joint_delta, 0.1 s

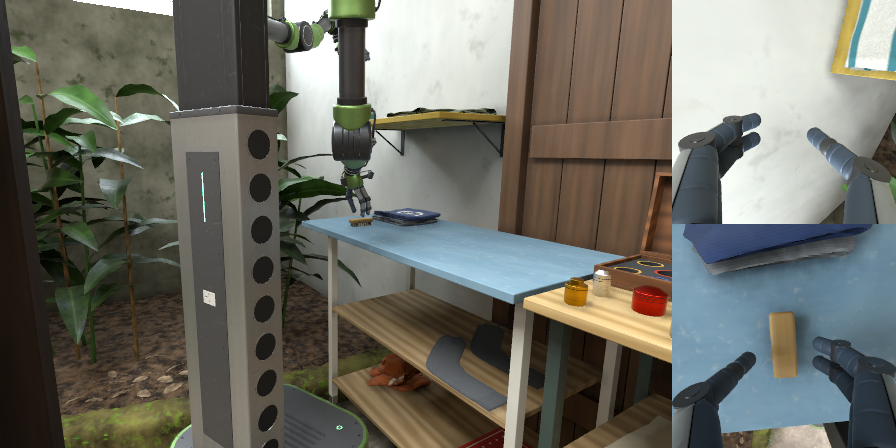R joints -33 4 89 13 -53 138, 503 45 859, 22 -10 -97, -42 -91 0, 62, tips 0 -40 146, 12 39 147, -12 39 147. L joints 11 87 37 10 -108 -28, 897 304 1461, 79 -29 -53, -50 19 -85, 50, tips 0 34 145, 12 -33 147, -12 -33 146. Torso joints 727. Base. Camera -712 -794 1073, 78 60 -18, 61 -79 0

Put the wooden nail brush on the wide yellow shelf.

R507509453510536484501t500500500i500500500m500500500 L500500501500500500499t500500500i500500500m500500500 B500500500
